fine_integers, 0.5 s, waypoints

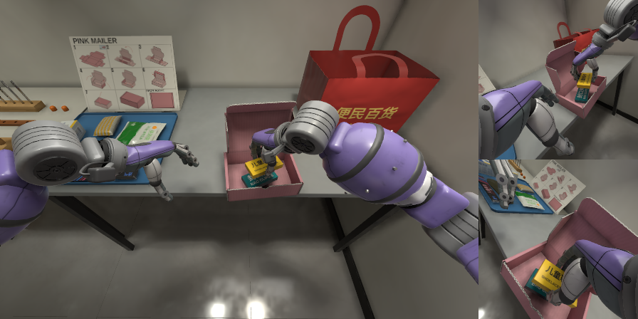R 512 -63 868, 0 0 -100, 90 44 0, 44, tips 15 14 124, 21 73 125, 4 73 125, -13 73 122. L 430 134 911, -6 -35 -94, -91 41 -9, 85, tips 15 3 124, 21 -97 126, 4 -97 125, -13 -97 122. Base. Head 0 49. Camera 178 0 1264, 66 0 -75, 0 -100 0
51191,-6331,86825,-16629,-26648,9,4410,1511,1412,12433,2069,7308,12527,356,7336,12486,-1259,7344,12178,43014,13420,91135,15449,-24208,3843,8510,1501,315,12406,2100,-9700,12554,372,-9689,12532,-1287,-9678,12152,0,0,0,-10,8491

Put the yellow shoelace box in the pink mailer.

52825,-6155,83101,-16588,-26674,-19,2980,1485,3720,12026,2031,5915,12214,385,6681,12304,-1236,7108,12146,43017,13433,91123,15298,-24329,3725,8516,1512,336,12402,2097,-9696,12556,425,-9663,12546,-1284,-9691,12151,60,-4,2,-81,8518
